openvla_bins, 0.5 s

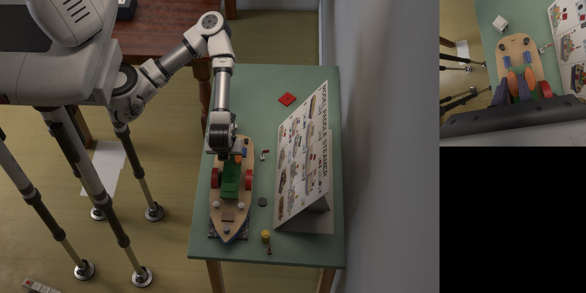R 24 18 1690, 11 20 97, 99 4 -12, 21. Base. Camera 1528, -7 -58 -81

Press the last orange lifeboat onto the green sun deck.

129 134 137 128 128 128 25 128 128 128
